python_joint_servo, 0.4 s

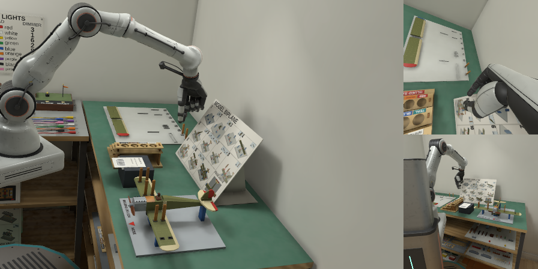R joints 27 30 80 6 65 -79, 668 -224 178, -18 -8 -98, 90 39 -20, 5, tips 22 48 177, 22 85 178, 9 62 105, -14 57 94, -31 56 85. Torso joints 485. Base. Camera -599 -1291 793, 74 56 -38, 64 -75 16
arm.servo_j([0.469, 0.516, 1.400, 0.104, 1.137, -1.384])
arm.gripper.move(0.005)
arm.move_thumb(0.022, 0.048, 0.177)
arm.move_index(0.022, 0.085, 0.178)
arm.move_middle(0.009, 0.062, 0.105)
arm.move_ring(-0.014, 0.057, 0.094)
arm.move_little(-0.031, 0.056, 0.085)
torso.move(0.485)
base.move(0.000, 0.000, 0.000)

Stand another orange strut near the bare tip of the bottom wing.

arm.servo_j([0.400, 0.551, 1.381, 0.310, 1.033, -1.661])
arm.move_thumb(0.022, 0.047, 0.177)
arm.move_middle(0.009, 0.063, 0.105)
arm.move_little(-0.030, 0.056, 0.085)
